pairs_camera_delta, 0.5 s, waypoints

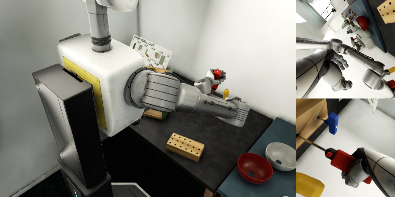R 454 -125 1392, 95 -4 30, -26 -62 74, 0, tips 18 44 128, 24 57 131, 6 50 130, -12 57 129. L 141 -10 1132, 74 -50 44, -64 -35 68, 44, tips 14 -21 134, 25 -81 136, 6 -81 135, -11 -82 131. Base. Camera 1736, 0 -79 -61

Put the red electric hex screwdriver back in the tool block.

R: position x=-1 y=+7 z=+6 rotation rx=-0.1 ry=-0.2 rz=+0.2 thumb thumb_x=+1 thumb_y=+17 thumb_z=-5 index index_x=-1 index_y=-10 index_z=-4 middle middle_x=+0 middle_y=+0 middle_z=-1 ring ring_x=+0 ring_y=-2 ring_z=+0 | L: position x=+0 y=+0 z=+0 grip=-1 thumb thumb_x=+0 thumb_y=+0 thumb_z=+0 index index_x=+0 index_y=+0 index_z=+0 middle middle_x=+0 middle_y=+0 middle_z=+0 ring ring_x=+0 ring_y=-1 ring_z=+0
